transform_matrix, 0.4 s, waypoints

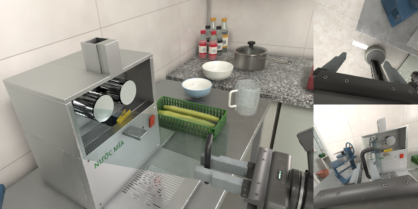R 407 -98 257, 100 -4 0, -4 -100 0, 22. L 453 357 433, 0 0 -100, 0 -100 0, 110. Camera 333 199 548, 40 -78 -49, -90 -42 -7
right matrix: -0.001 -0.039 0.999 0.407 0.002 -0.999 -0.039 -0.098 1.000 0.002 0.001 0.257; gripper: 0.022
left matrix: 1.000 0.001 -0.001 0.453 0.001 -1.000 0.000 0.357 -0.001 0.000 -1.000 0.433; gripper: 0.110

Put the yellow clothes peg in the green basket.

right matrix: 0.000 -0.038 0.999 0.376 0.002 -0.999 -0.038 -0.100 1.000 0.002 0.000 0.257
left matrix: 1.000 0.001 -0.001 0.453 0.001 -1.000 0.000 0.358 -0.001 0.000 -1.000 0.432
